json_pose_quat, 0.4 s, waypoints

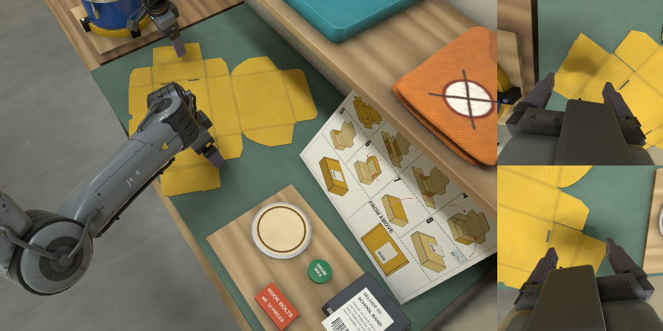R 450 -188 877, 26 -2 -97, 8 -100 4, 94. L 568 203 861, 15 0 -99, 0 -100 0, 94. Base. Camera 264 -652 1638, 28 41 -87, 83 -56 -1
{"right": {"position": [0.450, -0.188, 0.877], "rotation": [0.016, 0.990, 0.041, 0.131], "gripper": 0.094}, "left": {"position": [0.568, 0.203, 0.861], "rotation": [0.001, 0.997, -0.002, 0.074], "gripper": 0.094}, "base": [0.000, 0.000, 0.000]}

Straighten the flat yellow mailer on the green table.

{"right": {"position": [0.433, -0.203, 0.863], "rotation": [-0.002, 0.998, 0.011, 0.067]}, "left": {"position": [0.568, 0.203, 0.862]}}
